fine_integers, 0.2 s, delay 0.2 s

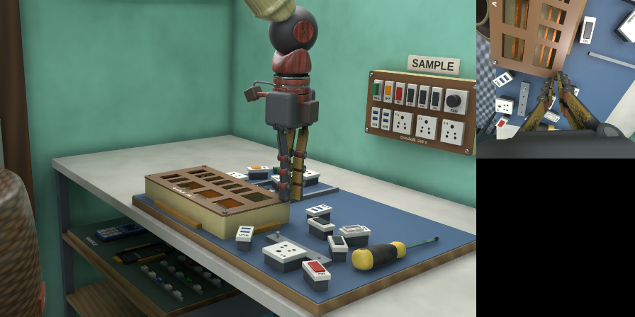R 622 71 83, 2 1 -100, 76 66 2, 8. Camera 304 -818 380, 24 94 -25, 97 -24 2
62162,7119,8299,12995,28474,185,779

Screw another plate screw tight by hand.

61481,6996,8323,25107,18793,101,757
